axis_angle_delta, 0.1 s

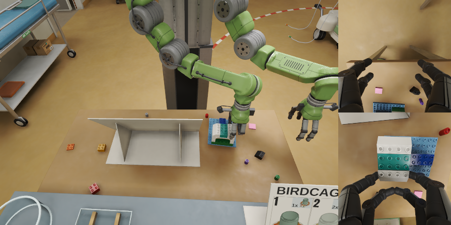R 356 186 84, 0 0 -100, -99 13 0, 57, tips 19 -38 146, 18 35 146, -18 5 140, -18 -6 140. L 364 452 93, 0 0 -100, 99 -11 0, 101, tips 19 58 147, 18 -58 147, -18 -58 147, -18 58 146. Base. Camera 904 -57 802, -68 -5 -73, 1 100 -7

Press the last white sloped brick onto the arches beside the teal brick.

right position: 0.0 0.0 -0.2; rotation: 0.74 -0.64 0.21 0.1; gripper: 4.3; thumb: 0.0 2.8 -0.7; index: 0.0 -4.0 -1.5; middle: 0.0 -1.3 -0.6; ring: 0.0 1.3 -0.6
left position: 0.0 0.0 0.0; rotation: 1.00 -0.06 -0.01 0.1; gripper: 10.0; thumb: 0.0 0.0 0.0; index: 0.0 0.0 0.0; middle: 0.0 0.0 0.0; ring: 0.0 0.0 0.0
base: 0.0 0.0 0.0
